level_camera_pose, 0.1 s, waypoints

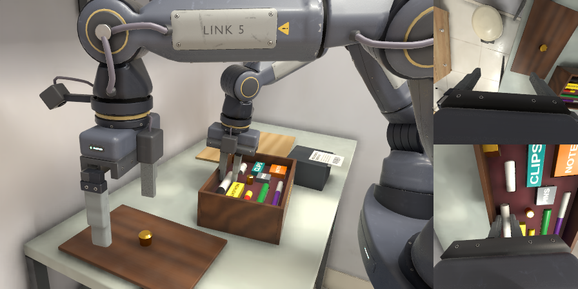R 46 344 706, -5 100 3, 95 6 -30, 18. L -105 240 379, 0 100 0, 26 0 96, 110. Base. Camera 416, 2 35 94, 100 -5 0
R512586426495600503595506470018 L474560345500600500526500596110 B500500500

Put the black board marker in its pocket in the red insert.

R511586426495600502595506470015
